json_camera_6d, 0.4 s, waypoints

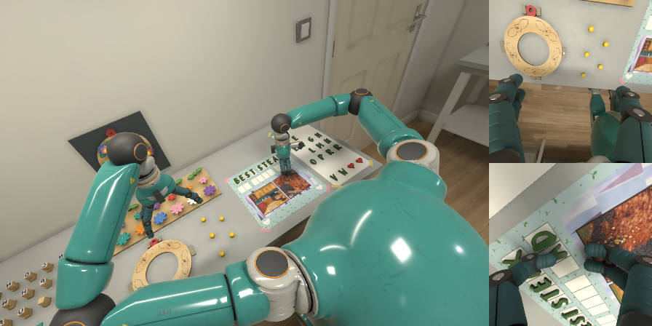R 172 21 966, 18 70 69, 4 70 -72, 34, tips 0 -26 130, 12 25 130, -12 25 130. L -189 139 602, 18 70 69, 82 -50 30, 126, tips 0 75 145, 12 -74 147, -12 -74 147. Base. Camera 717, -17 -70 -69
{"right": {"position": [0.172, 0.021, 0.966], "rotation": [0.984, -0.155, -0.092, 0.043, 0.695, -0.717], "gripper": 0.034, "thumb": [0.000, -0.026, 0.130], "index": [0.012, 0.025, 0.130], "middle": [-0.012, 0.025, 0.130]}, "left": {"position": [-0.189, 0.139, 0.602], "rotation": [-0.552, -0.512, 0.659, 0.815, -0.497, 0.297], "gripper": 0.126, "thumb": [0.000, 0.075, 0.145], "index": [0.012, -0.074, 0.147], "middle": [-0.012, -0.074, 0.147]}, "base": [0.000, 0.000, 0.000]}

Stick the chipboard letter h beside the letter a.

{"right": {"position": [0.274, -0.085, 1.019], "rotation": [0.956, -0.290, 0.049, 0.234, 0.648, -0.725], "gripper": 0.037, "thumb": [0.000, -0.028, 0.130], "index": [0.012, 0.027, 0.130], "middle": [-0.012, 0.027, 0.130]}, "left": {"position": [-0.189, 0.139, 0.602], "rotation": [-0.552, -0.512, 0.658, 0.815, -0.497, 0.297], "gripper": 0.126, "thumb": [0.000, 0.075, 0.145], "index": [0.012, -0.074, 0.147], "middle": [-0.012, -0.074, 0.147]}, "base": [0.000, 0.000, 0.000]}
